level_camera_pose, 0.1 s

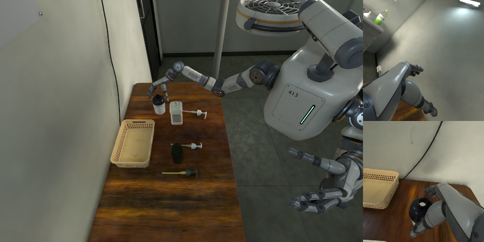R -166 735 800, -13 85 -50, -97 -1 24, 96, tips 15 -12 123, 21 106 124, 4 106 125, -13 107 122, -28 104 102. L 239 389 169, -96 0 26, 26 5 96, 96, tips 15 12 123, 21 -106 124, 4 -106 125, -13 -107 122, -28 -104 102. Camera 1592, -3 76 64, 100 3 0
R459684450487585450403499524096t500500500i500500500m500500500r500500500l500500500 L560597292404500526526505596096t500500500i500500500m500500500r500500500l500500500

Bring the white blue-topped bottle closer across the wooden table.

R458686449487585450403499524096
